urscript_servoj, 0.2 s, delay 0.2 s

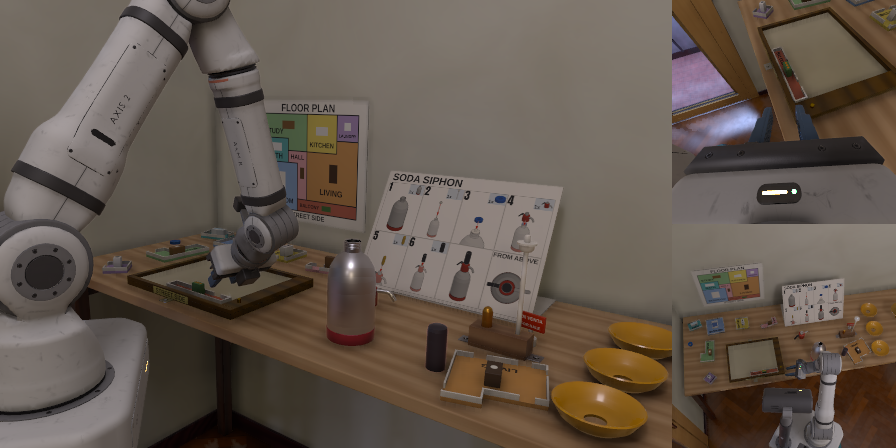R joints -28 27 138 83 53 20, 301 326 97, -31 73 -60, 92 39 0, 33. Torso joints 428. Base. Camera 250 -687 422, 25 94 -21, 97 -26 2
servoj([-0.4818, 0.4677, 2.4004, 1.4422, 0.9287, 0.3486])
rq_move(180)
set_torso([0.428])
set_base([0.000, 0.000, 0.0000])

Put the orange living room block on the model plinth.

servoj([-0.1830, 0.4357, 2.4484, 1.3508, 0.9241, 0.3344])
